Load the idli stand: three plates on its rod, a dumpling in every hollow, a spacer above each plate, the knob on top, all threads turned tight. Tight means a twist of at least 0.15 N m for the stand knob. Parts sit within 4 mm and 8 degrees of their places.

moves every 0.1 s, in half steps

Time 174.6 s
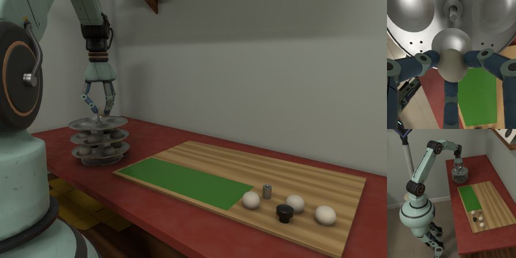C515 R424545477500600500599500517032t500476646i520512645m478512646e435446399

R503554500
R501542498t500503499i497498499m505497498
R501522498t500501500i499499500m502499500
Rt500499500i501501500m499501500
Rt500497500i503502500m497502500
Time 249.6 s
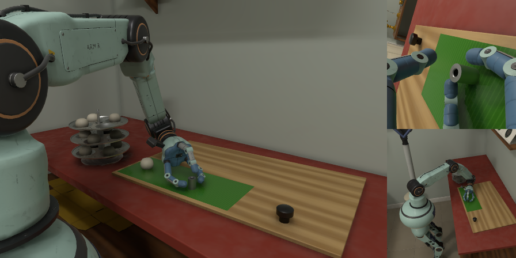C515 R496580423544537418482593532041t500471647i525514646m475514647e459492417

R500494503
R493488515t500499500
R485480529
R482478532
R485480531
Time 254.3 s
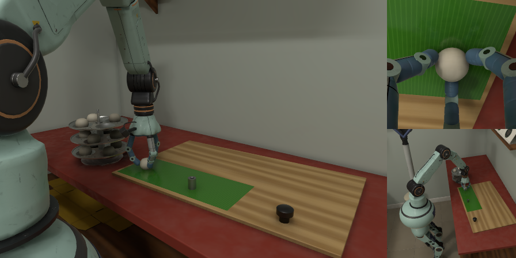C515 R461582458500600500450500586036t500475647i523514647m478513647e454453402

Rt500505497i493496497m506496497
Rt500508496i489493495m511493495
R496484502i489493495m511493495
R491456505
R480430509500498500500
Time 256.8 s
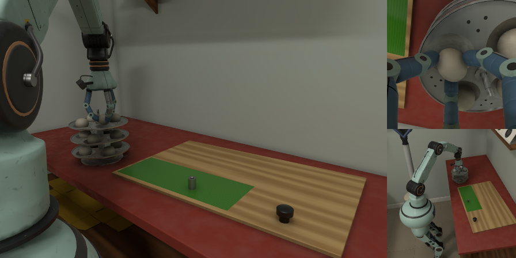C515 R424551477500600500436500577031t500476646i521511646m480511645e434448400

R501528498t500506498i494496498m506496498
Rt500502499i498499499m502499499
R500504500t500499500i501501500m499501500
Rt500497500i503502500m497502500
Rt500495500i504502500m496502500
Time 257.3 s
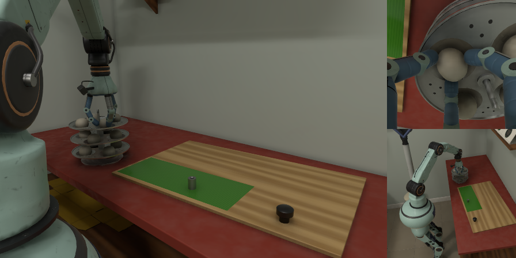C515 R425554477500600501436499577036t500474646i523512646m478512646e435449401

Rt500493500i505503500m494503500
Rt500495500
Rm497502501
R500494500t500498501i503502501m497502501
R500472500
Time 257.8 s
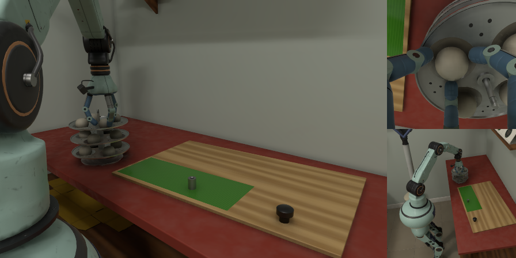C515 R425553477500600501436499577048t500467647i528515646m472516646e435449401

R500450500t500498500
R498440499i501501500m499501500
R498444499
R500464500
hold
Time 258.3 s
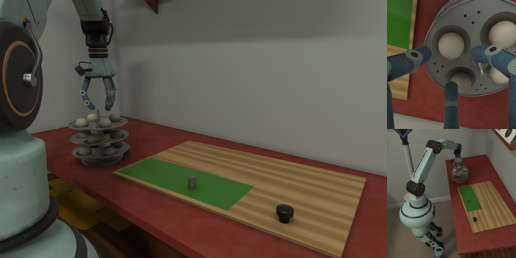C515 R424540477500600501436499577051t500466646i529516647m471517647e435444397

hold
hold
R504500524498498499500
R507500549498494499500
R509504572499494502500
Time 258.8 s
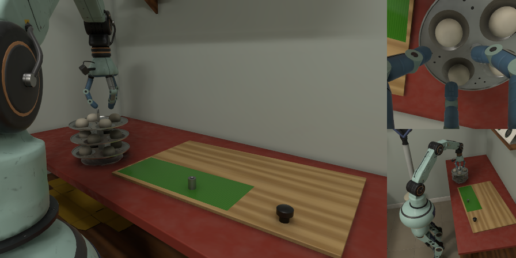C515 R425540484500600500434500575052t500466646i529517647m471517647e435449401

R511502578499494502500
R509502569500494500500
R506502553501494498500
R503502528
hold
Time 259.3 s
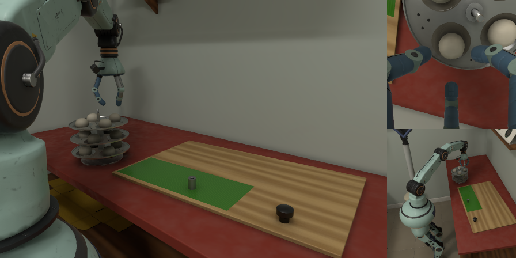C515 R427540498500600499431501572052t500466646i529517647m471517647e434468412

hold
hold
R500522500i499500500m501500500
R500542500502502501500t500504499i494497498m505497498
R500550500t500499500i499500500m501500500
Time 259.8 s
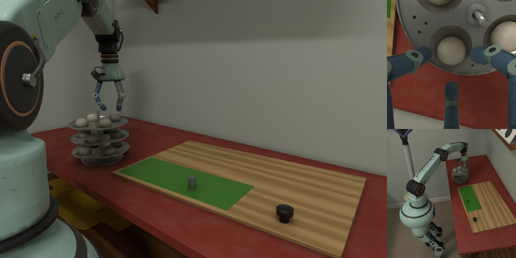C515 R427546498500600500431500573047t500467646i527515646m473516646e434468412

R500546500t500503500i496498499m504497499
R500538500t500499501i501501501m499501501
R500526500t500503499i496498499m503498499
R498514499t500501501i501501501m499501501
R500506500t500501500
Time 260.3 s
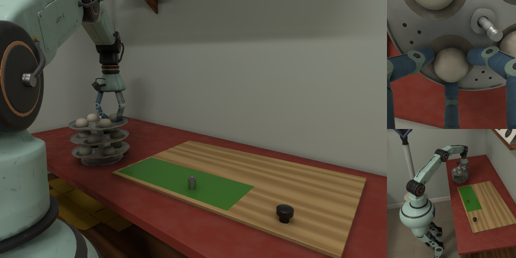C515 R427554498500600500432500573044t500469646i525515646m474515646e434471414

Rm498501501
Rt500505500i496497500m504498500
hold
Rt500505500m504497500
Rt500505500i496497500m504497500
Rt500501500i499500500m504497500
Rt500503499i496498499m503498499
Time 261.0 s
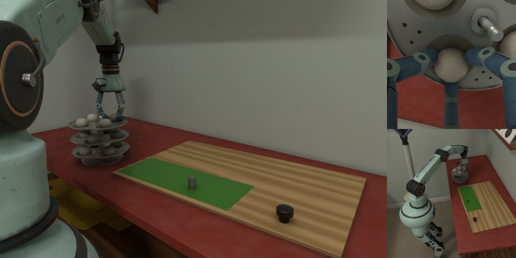C515 R427554498500600500432500573036t500474647i523513647m477513647e434471414

Rt500506497i492495496m507496496
Rt500508496i490494495m509495495
R498500499t500506498i492495497m507496497
R499496494
R501494493
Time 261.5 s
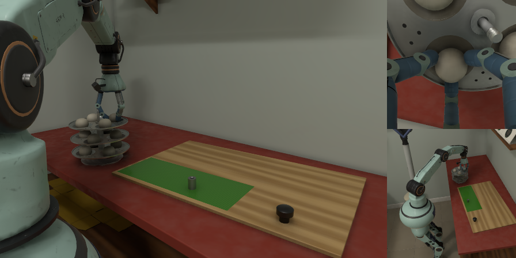C515 R427554497500600500432500573034t500475646i521512646m478512646e434470413

R501498496
R500502500t500504499i495497498m505497498
R500504500t500501499i498499499m502499499
Rt500499500i501501500m499501500
Rt500496500i503502500m497502500
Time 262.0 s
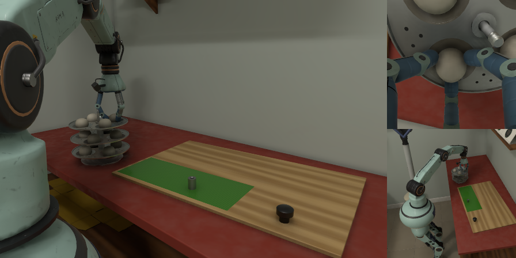C515 R427554497500600500432500573035t500474646i522512646m478513646e434469413

Rt500495500i505503500m495503500
Rt500494500i506503500m495503500
Ri504503500m497502500
Rt500498500
R500494500t500498500i502502500m498501500
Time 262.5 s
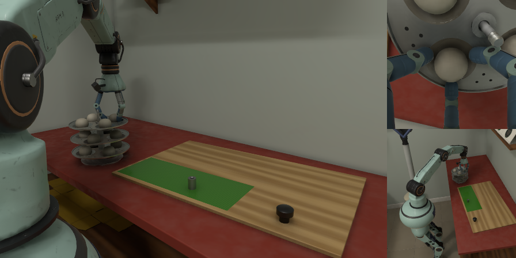C515 R427554497500600500432500573048t500468646i527516646m473516646e434469413

R497470500
R497448500500504500500
R492450501500514500500
R485462503500524500500
R475470505500530500500
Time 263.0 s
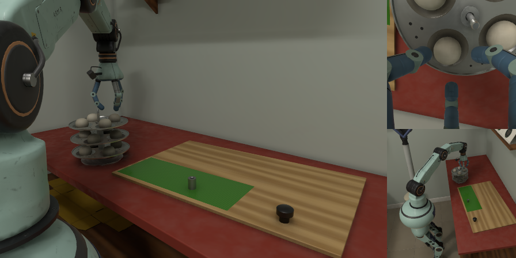C515 R425543497500600501439499579051t500466646i529517646m471517646e433466412

R471476505500532500500
R465482505500532500500
R461488504500532500500
R456496503500534500500
R455502502500534500500
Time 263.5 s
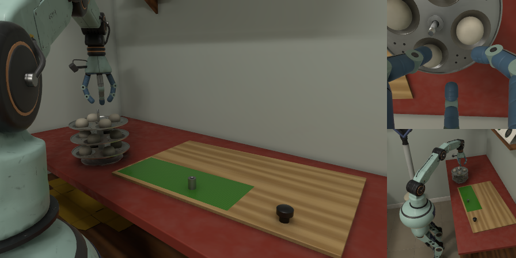C515 R415539498500600501467499594051t500466646i529517646m471517646e428468412

R458506502500530500500
R462506503500522500500
R477506500499512502500
hold
R500500500
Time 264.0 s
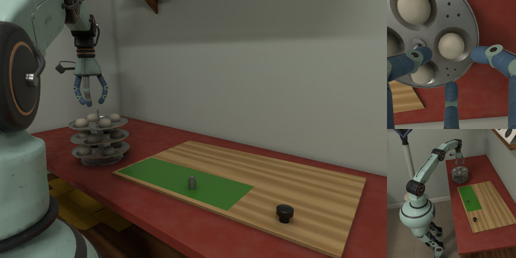C515 R407540498500600500483500599051t500466646i529517646m471517646e424472413

hold
R500504500i499499500m501500500
R500522500t500504499i495497499m505497499
R500540500501498498500t500500501i500499500m500500501
R500548500
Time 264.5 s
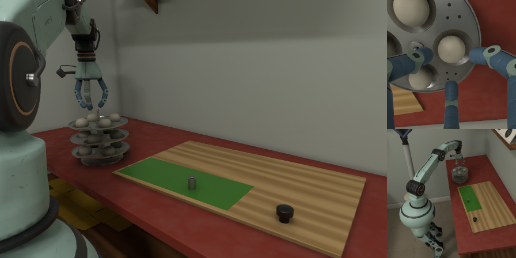C515 R407545498500600500483500598046t500468646i526515646m474515646e424472413

R500546500t500499500i500500501m500500501
R500538500t500501500i500500501m501500500
R500528500i499500500
R500514500
hold
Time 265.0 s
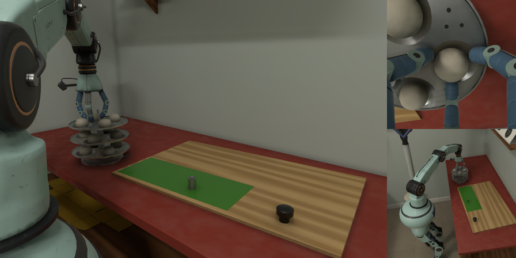C515 R407554498500600500482500598047t500468647i527516647m473516647e424475414

hold
Rt500505500i496498500m504497500
hold
Rt500506500i496498500m504497500
Rt500505500i496497500m505497500
Rt500505500i496497500m505497500
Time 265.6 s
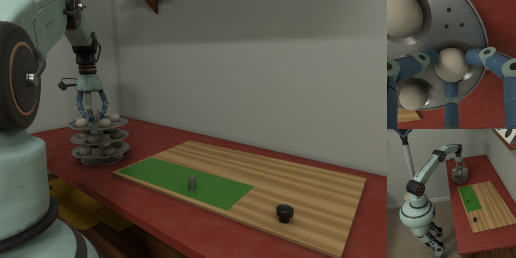C515 R407554498500600501482499598036t500474647i523513647m477513647e424475414

Rt500501500i500499500m501499500
Rt500504498i495497498m505497497
Rt500508497i491495496m509494496
Rt500510496i488494495m512493495
hold
R500498503
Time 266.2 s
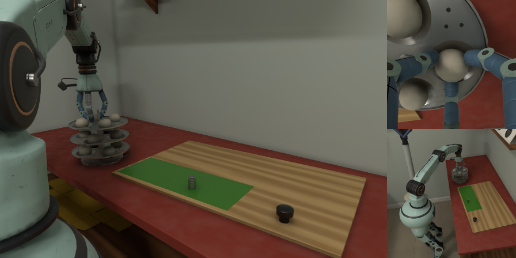C515 R407554498500600501482500598033t500476647i521513646m479513647e424475414

R501496506i490494496
R501498506m510493495
R500502503
R500504500t500504498i496497498m505497498
R500502500t500500501i501500500m500500501
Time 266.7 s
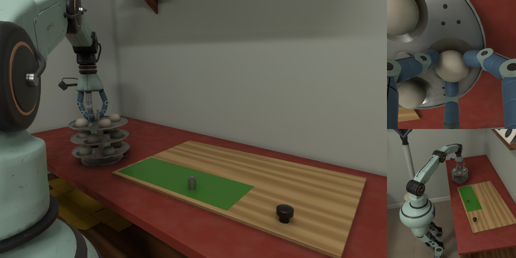C515 R407554499500600500482500598032t500476646i521512646m480512646e424477415

Rt500498500i502501500m498501500
Rt500496500i504503500m496502500
Rt500493499i506504500m493504499
Rm494503500
Ri503502500m496502500
